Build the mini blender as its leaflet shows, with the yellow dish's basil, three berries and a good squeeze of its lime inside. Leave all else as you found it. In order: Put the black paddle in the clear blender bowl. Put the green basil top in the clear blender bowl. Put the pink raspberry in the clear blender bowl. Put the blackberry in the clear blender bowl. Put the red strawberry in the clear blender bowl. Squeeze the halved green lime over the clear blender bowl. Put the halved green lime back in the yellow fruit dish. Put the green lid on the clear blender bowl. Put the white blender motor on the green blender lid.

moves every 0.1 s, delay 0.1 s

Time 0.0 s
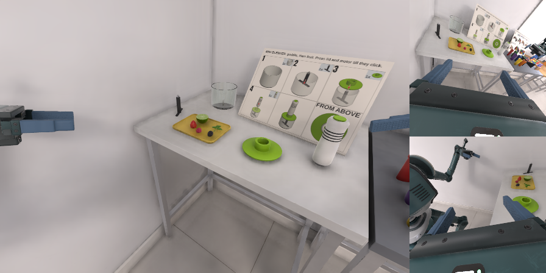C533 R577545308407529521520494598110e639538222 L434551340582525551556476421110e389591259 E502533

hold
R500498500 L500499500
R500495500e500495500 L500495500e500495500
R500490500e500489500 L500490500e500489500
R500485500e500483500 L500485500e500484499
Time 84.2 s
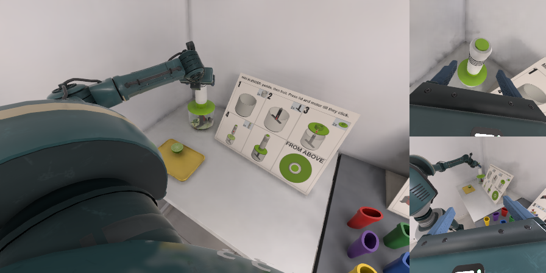C542 R613542232450529582584494554110e594534128 L500589418509564576599500488090e430560338 E548543

L498496477
L499499489
hold
hold
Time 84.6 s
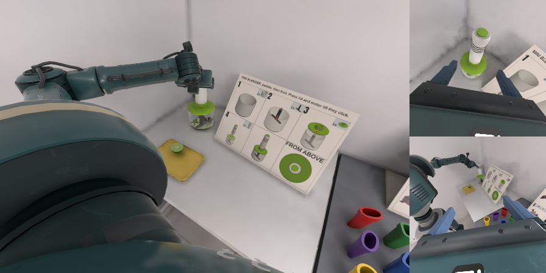C542 R613542232450529582584494554110e594534128 L499586407509564577599499488090e424551336 E548543

hold
hold
hold
L499501501
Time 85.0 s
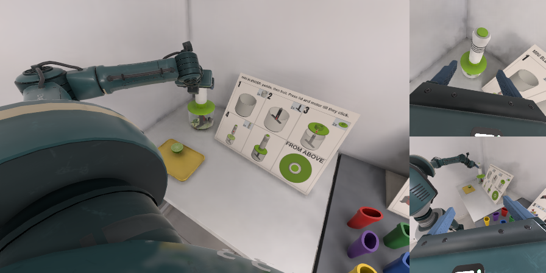C542 R613542232450529582584494554110e594534128 L499586407509564576599500488090e424551336 E548543

hold
hold
hold
hold
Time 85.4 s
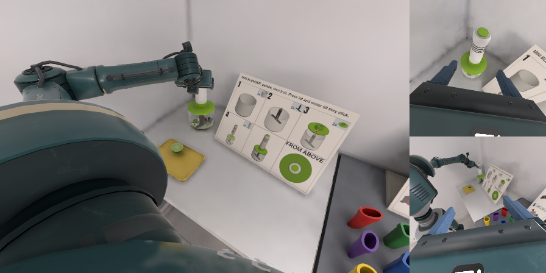C542 R613542232450529582584494554110e594534128 L499586407509564576599500488090e424551336 E548543

hold
hold
hold
hold
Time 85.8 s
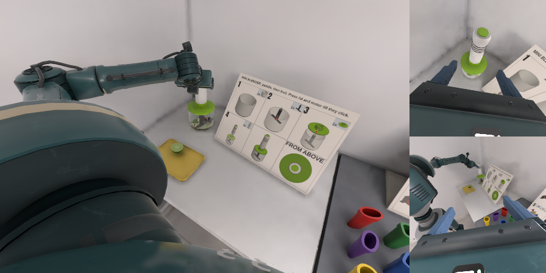C542 R613542232450529582584494554110e594534128 L499586407509564576599500488090e424551336 E548543

hold
hold
hold
hold
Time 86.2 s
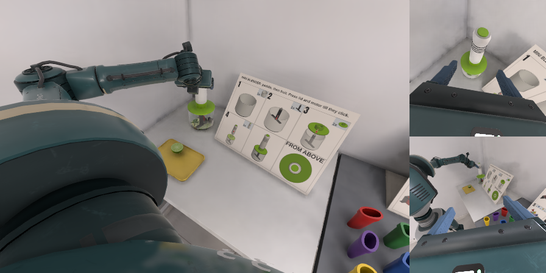C542 R613542232450529582584494554110e594534128 L499586407509564576599500488090e424551336 E548543

hold
hold
hold
hold
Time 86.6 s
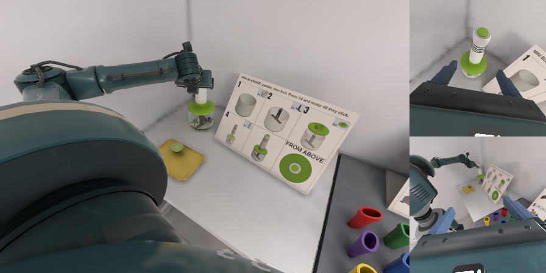C542 R613542232450529582584494554110e594534128 L499586407509564576599500488090e424551336 E548543

done
